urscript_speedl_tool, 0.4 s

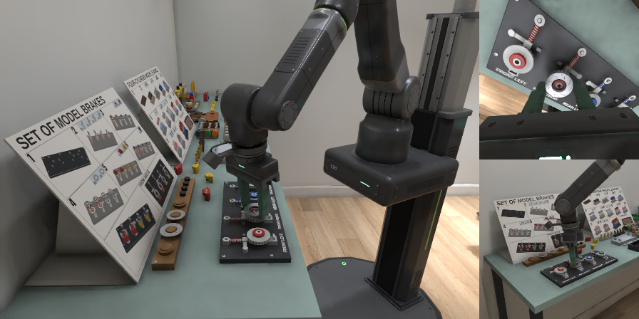R 32 351 588, 9 99 7, -65 0 76, 45. Base. Camera 405, 0 38 92, 100 0 0

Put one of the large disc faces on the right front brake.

speedl(in_tool([-0.007, 0.001, 0.014, 0.00, 0.00, 0.00]), a=5)
rq_move(175)
set_base([0.000, 0.000, 0.000])
